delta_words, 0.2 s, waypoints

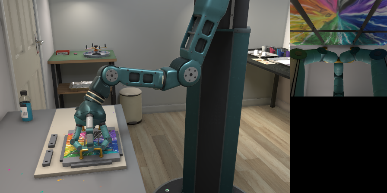R -154 399 694, 11 69 -71, 92 -35 -20, 7, tips 0 -12 134, 10 6 134, -11 6 136. Base. Camera 1150, 0 32 95, 100 1 0

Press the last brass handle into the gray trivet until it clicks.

R down 1 tipaway 0 close 7t500505497i493496495m511494492 B500500500
